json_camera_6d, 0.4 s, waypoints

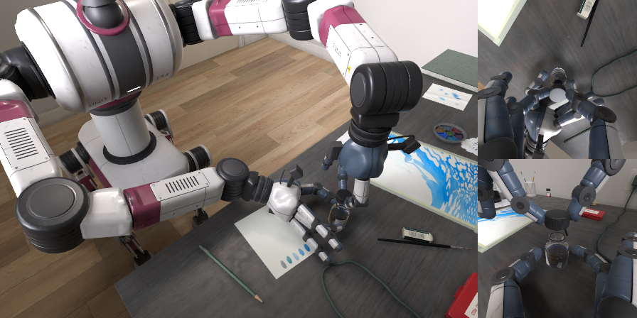R 204 115 622, 95 30 -3, -22 63 -75, 50, tips 0 -35 145, 23 100 131, 0 33 147, -23 101 131. L 210 66 575, 4 71 71, 2 71 -71, 23, tips 0 22 144, 23 -78 145, 0 -19 146, -23 -78 145. Camera 1296, -4 -71 -70
{"right": {"position": [0.204, 0.115, 0.622], "rotation": [0.208, -0.716, -0.666, -0.222, 0.628, -0.745], "gripper": 0.050, "thumb": [0.000, -0.035, 0.145], "index": [0.023, 0.100, 0.131], "middle": [0.000, 0.033, 0.147], "ring": [-0.023, 0.101, 0.131]}, "left": {"position": [0.210, 0.066, 0.575], "rotation": [0.999, -0.038, -0.014, 0.017, 0.707, -0.707], "gripper": 0.023, "thumb": [0.000, 0.022, 0.144], "index": [0.023, -0.078, 0.145], "middle": [0.000, -0.019, 0.146], "ring": [-0.023, -0.078, 0.145]}}

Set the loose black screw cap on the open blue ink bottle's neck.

{"right": {"position": [0.203, 0.114, 0.623], "rotation": [0.208, -0.717, -0.666, -0.222, 0.628, -0.746], "gripper": 0.033, "thumb": [0.000, -0.026, 0.145], "index": [0.023, 0.103, 0.128], "middle": [0.000, 0.024, 0.147], "ring": [-0.023, 0.103, 0.128]}, "left": {"position": [0.210, 0.067, 0.576], "rotation": [0.999, -0.038, -0.014, 0.017, 0.707, -0.707], "gripper": 0.008, "thumb": [0.000, 0.008, 0.139], "index": [0.023, -0.078, 0.145], "middle": [0.000, 0.003, 0.138], "ring": [-0.023, -0.078, 0.146]}}
